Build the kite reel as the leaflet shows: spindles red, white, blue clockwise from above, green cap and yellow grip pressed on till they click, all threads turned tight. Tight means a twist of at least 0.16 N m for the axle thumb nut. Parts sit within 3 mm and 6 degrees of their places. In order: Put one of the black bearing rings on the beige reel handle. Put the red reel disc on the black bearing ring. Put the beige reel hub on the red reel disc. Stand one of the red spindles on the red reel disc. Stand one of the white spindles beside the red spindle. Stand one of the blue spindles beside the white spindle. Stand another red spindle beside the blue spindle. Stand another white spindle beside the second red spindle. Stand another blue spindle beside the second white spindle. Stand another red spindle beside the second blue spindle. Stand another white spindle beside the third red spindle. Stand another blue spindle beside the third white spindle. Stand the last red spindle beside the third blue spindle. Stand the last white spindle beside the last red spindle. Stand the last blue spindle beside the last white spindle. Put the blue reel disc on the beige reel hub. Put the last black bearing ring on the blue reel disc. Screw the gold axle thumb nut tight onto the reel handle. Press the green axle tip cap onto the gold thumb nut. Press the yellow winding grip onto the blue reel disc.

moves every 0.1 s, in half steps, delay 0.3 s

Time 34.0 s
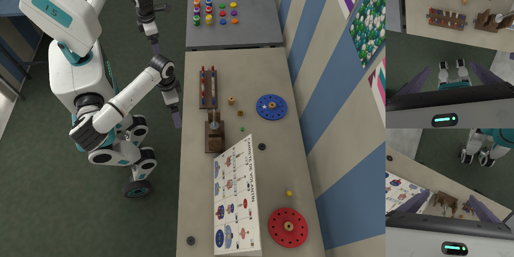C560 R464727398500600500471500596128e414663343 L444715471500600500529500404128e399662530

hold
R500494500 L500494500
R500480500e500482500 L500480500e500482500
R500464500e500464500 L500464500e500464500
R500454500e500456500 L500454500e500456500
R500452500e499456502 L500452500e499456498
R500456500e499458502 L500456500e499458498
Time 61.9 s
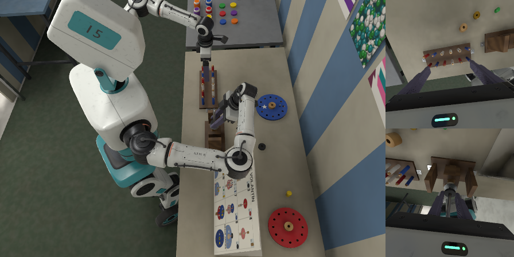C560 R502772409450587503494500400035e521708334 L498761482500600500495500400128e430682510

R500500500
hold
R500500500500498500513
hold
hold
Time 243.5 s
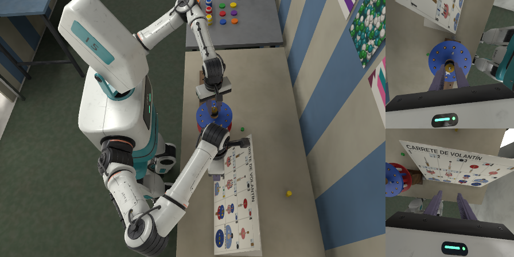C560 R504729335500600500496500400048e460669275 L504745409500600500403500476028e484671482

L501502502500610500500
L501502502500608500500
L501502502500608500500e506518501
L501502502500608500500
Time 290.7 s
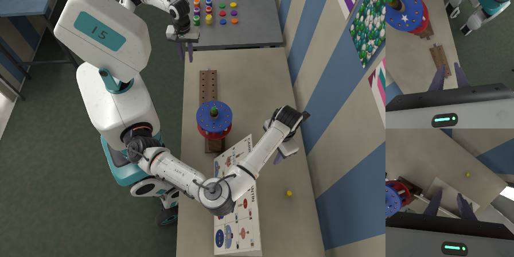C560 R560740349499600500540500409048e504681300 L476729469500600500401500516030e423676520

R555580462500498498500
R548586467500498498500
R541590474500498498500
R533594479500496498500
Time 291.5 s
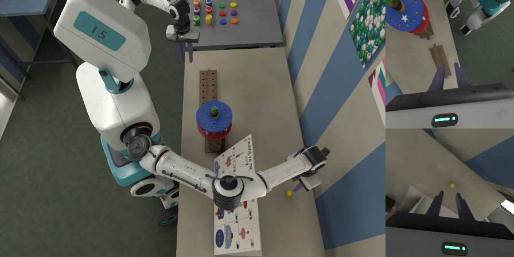C560 R580776334499600500544501410040e512694308 L476729469500600500401500516030e423676520

R502538500
R500516502
R500504502
hold
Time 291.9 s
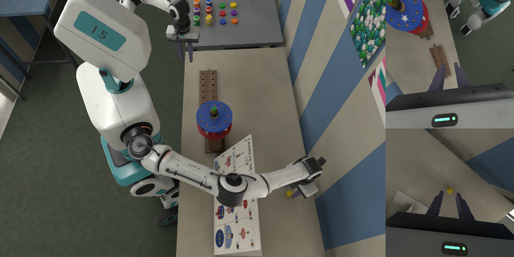C560 R582790333499600500545500411040e514700311 L476729469500600500401500516030e423676520

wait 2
R502512502
R504526501
R504538501e506512515
R502542500
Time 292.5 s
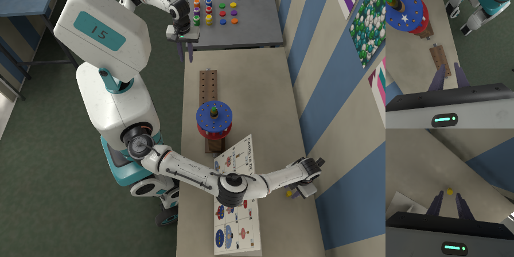C560 R582791333500600500545500411040e514700311 L476729469500600500401500516030e423676520

R500532500500500498500
R500520500
hold
hold
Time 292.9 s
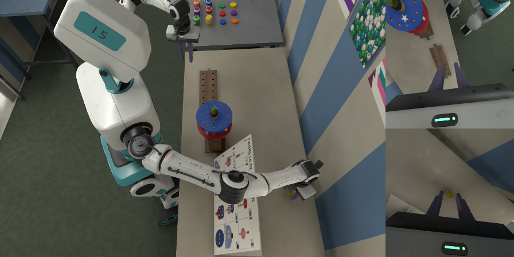C560 R582799334499600500545500411040e516704314 L476729469500600500401500516030e423676520

R500500502500500500469
R500500500
hold
hold
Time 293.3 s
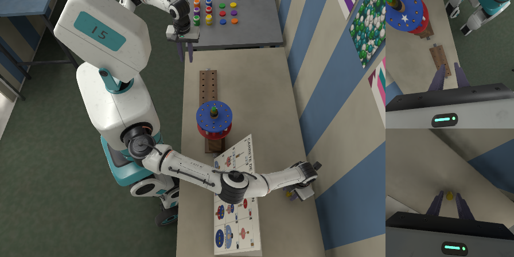C560 R582801334500600500545500411040e516704314 L476729469500600500401500516030e423676520

hold
hold
hold
hold
R500486500
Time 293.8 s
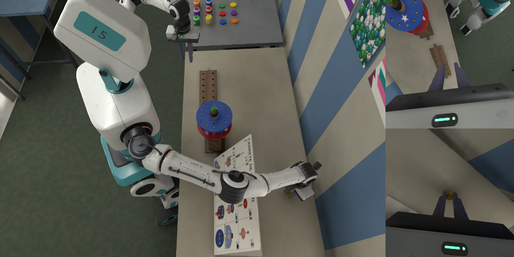C560 R582801334500600500545500411020e516704314 L476729469500600500401500516030e423676520

R500470500
R500442500500498500500
R498420502500496500500
R494402503500494502500
R493396505500490502500
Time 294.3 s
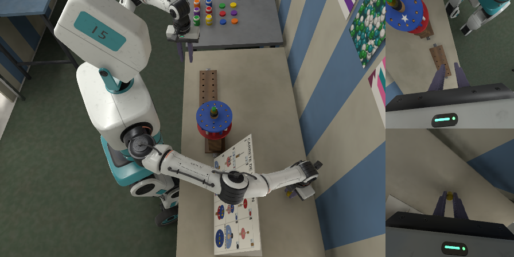C560 R582796333500600500545500411020e515701312 L476729469500600500401500516030e423676520

R489396510500488502500
R482398513500488500500e486456484
R474398518500490500500
R469400524500490502500
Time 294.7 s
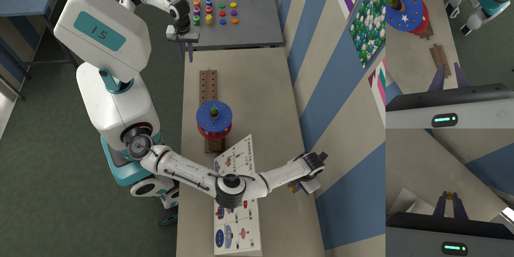C560 R581774334501600500550500414020e512692307 L476729469500600500401500516030e423676520

R462406532500488502500
R453414537498488502500
R444422544498490502500
R436430551500490502500
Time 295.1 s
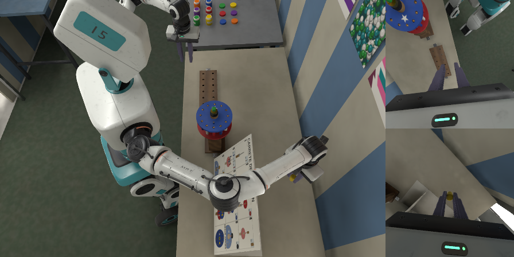C560 R576752339501600501557500418020e508684304 L476729469500600500401500516030e423676520

R431442556500488502500
R425454559500488502500e490476497
R422464563500490502500e492476503
R418474566500490502500e497480506
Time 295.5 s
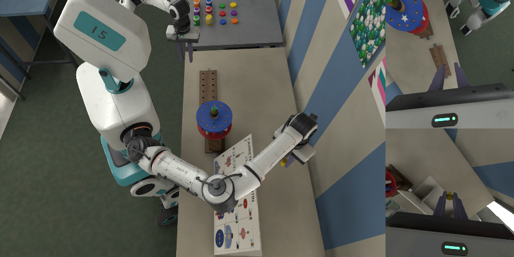C560 R563736349501600500564499423020e505679302 L476729469500600500401500516030e423676520

R417484568500488502500e499484508
R417492570503488504500e502484512
R417502570503490504500e507486519
R417508570500490502500e508480525
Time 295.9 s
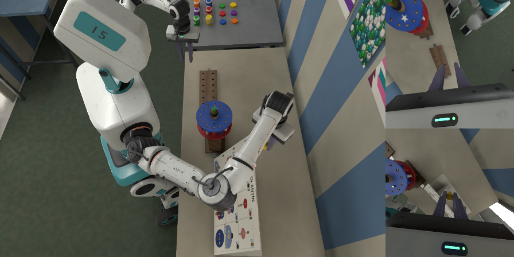C560 R546728363501600499570498429020e504674302 L476729469500600500401500516030e423676520

R415516568500488502500
R417522568502488502500
R419530568502488502500
R420536566502490502500
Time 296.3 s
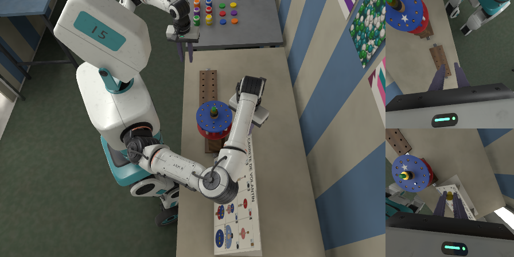C560 R528729378501600499576499435020e505670308 L476729469500600500401500516030e423676520

R428542561503490504500e515484552
R438544551502490502500
R460540532502494502500
R482530517502496502500
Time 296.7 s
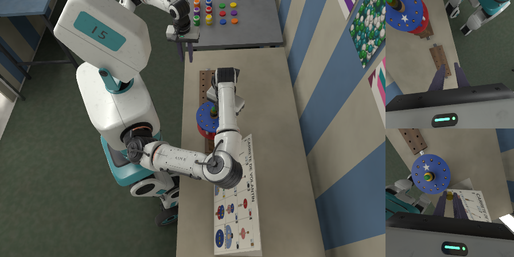C560 R510735392501600500581499442020e509666319 L476729469500600500401500516030e423676520

R495516507
hold
hold
R500500500
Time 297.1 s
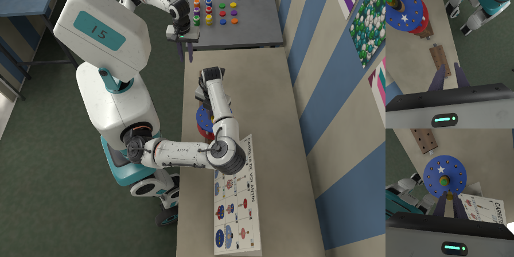C560 R503743398500600500584500446020e511667324 L476729469500600500401500516030e423676520

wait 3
R500500502
R501502504
R503504506
R503508504
R500510500
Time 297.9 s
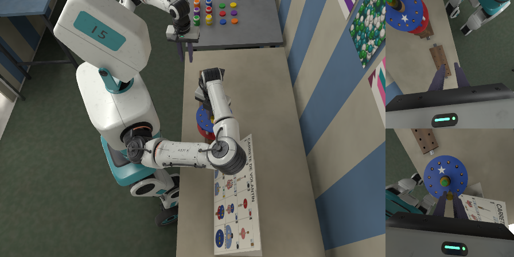C560 R503743398500600501584500446020e511667324 L476729469500600500401500516030e423676520

R500510500
R500510500
R500512500
R500512500
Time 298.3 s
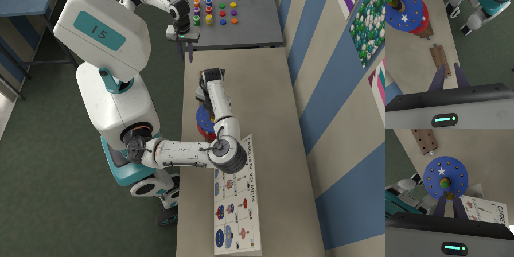C560 R503745399500600501584500446020e511667324 L476729469500600500401500516030e423676520

R500510500
R500510498
R500510498
R500510500
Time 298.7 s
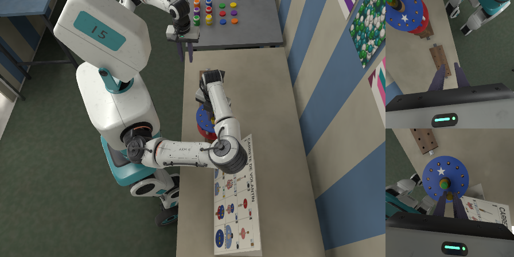C560 R504747399500600501584500445020e512668325 L476729469500600500401500516030e423676520

R500510500498500500500
R500512500
R500516500
R500518498
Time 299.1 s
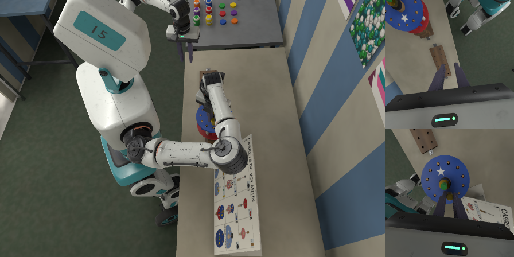C560 R504749399500600501584500446020e512669325 L476729469500600500401500516030e423676520

hold
hold
R500508498
R498502498500500502514
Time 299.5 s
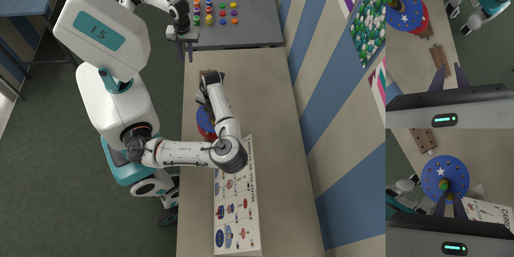C560 R504749399501600500584500445020e513669325 L476729469500600500401500516030e423676520

R500500498
hold
hold
R498500500
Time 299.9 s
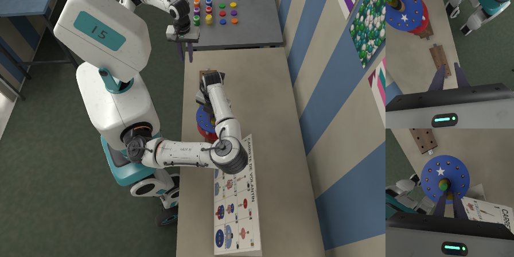C560 R504749399500600501584500445020e513669325 L476729470500600500401500516030e423676520

hold
hold
hold
R502488500
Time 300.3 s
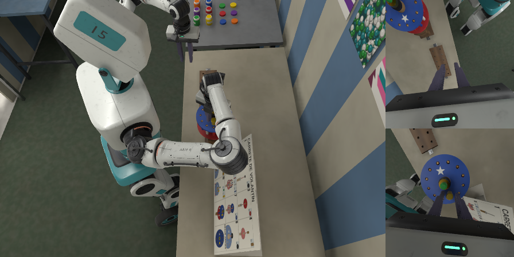C560 R503749399500600501584500445034e513669325 L476729469500600500401500516030e423676520

R502474498
R498468484
R497468464
R495474436e475504435
R494482412e466518412
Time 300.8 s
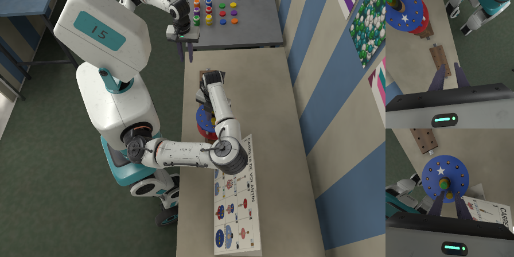C560 R503746398500600501584500445034e511668323 L476729469500600500401500516030e423676520

R492492398498500500500e460534401
R491498394e454550399
R492502396e446562402
R492504396e439572408
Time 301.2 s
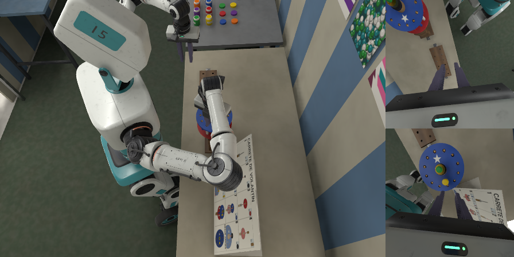C560 R502741383500600501584501445034e504672304 L476729469500600500401500516030e423676520

R491506394
R491508394498500500540
R493510394498500500540
R494512398496500501540
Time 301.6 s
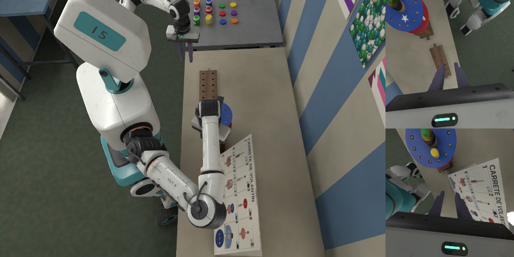C560 R500741360500600501584501446034e490689284 L476729469500600500401500516030e423676520

R494510416496500501540e429568469
R495508434e434528477
R496508440e430504477
R497508434e425504480
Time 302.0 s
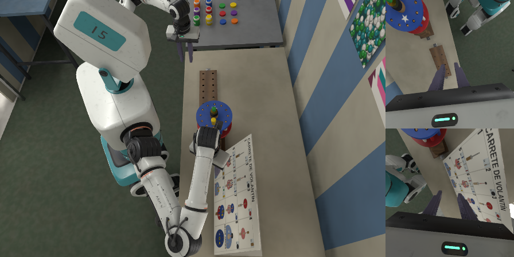C560 R498743339500600502584501446072e472709273 L476729469500600500401500516030e423676520

R494510416e405506483
R492514402e389504487
R492518396e384488494
R492520400e391470501
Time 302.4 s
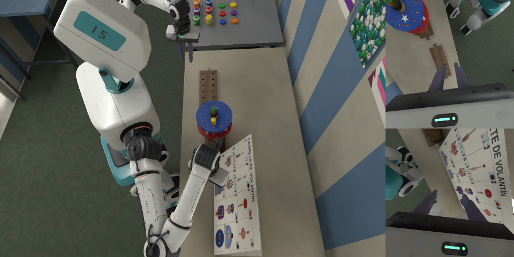C560 R497745324500600501584501446080e454711269 L476729469500600500401500516030e423676520

R494520410e412466506
R496520430e432466507
R498520458498500498500e463474507
R499516480e482486504
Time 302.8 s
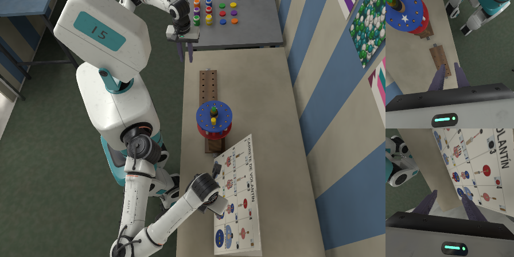C560 R495749302499600501584501446080e431707269 L476729469500600500401500516030e423676520

R501508494e490492501
Re498496500
hold
hold
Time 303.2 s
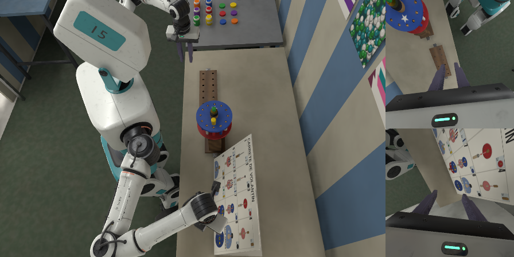C560 R494753294500600500584500446080e425703270 L476729469500600500401500516030e423676520

hold
hold
hold
hold
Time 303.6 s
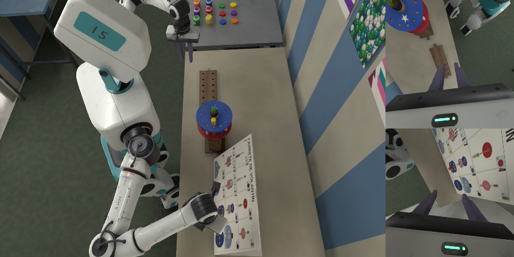C560 R494753294500600500584500446080e425703270 L476729469500600500401500516030e423676520

hold
hold
hold
hold
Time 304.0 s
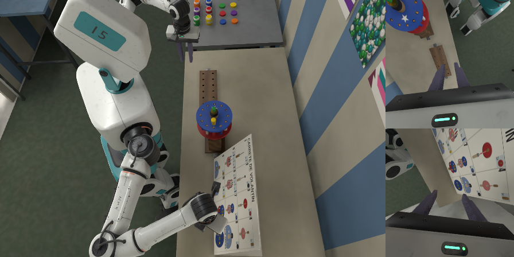C560 R494753294500600500584500446080e425703270 L476729469500600500401500516030e423676520

hold
hold
hold
hold
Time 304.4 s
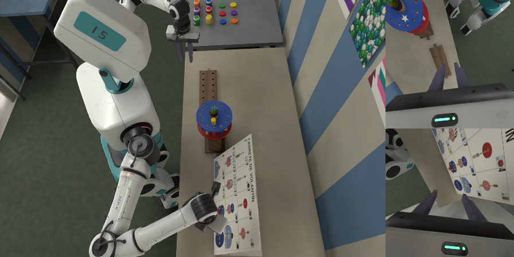C560 R494753294500600500584500446080e425703270 L476729469500600500401500516030e423676520

done
